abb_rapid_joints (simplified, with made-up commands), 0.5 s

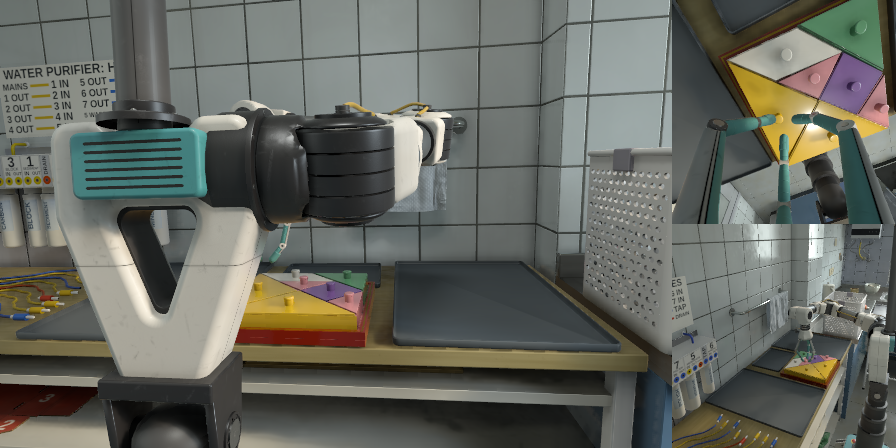R joints 101 22 -85 100 -79 99 43, 430 24 124, -6 -3 -100, -80 -59 7, 28, tips 0 -21 199, 17 10 199, -18 10 199. Torso joints 307. Base. Camera -410 -253 324, 98 13 -15, 13 -99 -4
MoveAbsJ [101.2,22.0,-84.6,99.8,-79.3,99.3,42.6], v10, fine, tool0;
g_MoveTo 28.4;
Set_thumb [0.0,-20.9,199.4];
Set_index [17.4,9.9,199.0];
Set_middle [-18.0,10.4,199.4];
Set_torso [306.6];
Set_base [0.0,0.0,0.0];

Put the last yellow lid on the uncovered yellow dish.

MoveAbsJ [104.3,27.8,-81.1,104.7,-77.7,100.8,42.4], v150, fine, tool0;
g_MoveTo 28.3;
Set_thumb [0.0,-20.7,199.3];
Set_index [17.4,9.7,198.9];
Set_middle [-18.2,10.9,199.4];
Set_base [0.0,-0.1,0.0];
